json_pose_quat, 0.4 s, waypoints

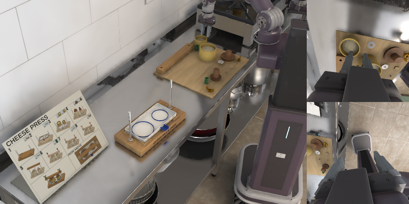R 283 48 299, 0 0 -100, 0 -100 0, 94. L 379 537 109, -1 0 -100, -35 -94 0, 31. Base. Camera -1790 287 1361, 74 20 -64, 26 -97 0
{"right": {"position": [0.283, 0.048, 0.299], "rotation": [0.001, 1.000, 0.000, -0.001], "gripper": 0.094}, "left": {"position": [0.379, 0.537, 0.109], "rotation": [0.002, 0.984, -0.180, -0.003], "gripper": 0.031}, "base": [0.000, 0.000, 0.000]}

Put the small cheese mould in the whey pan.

{"left": {"position": [0.379, 0.533, 0.060], "rotation": [0.001, 0.982, -0.187, 0.000]}}
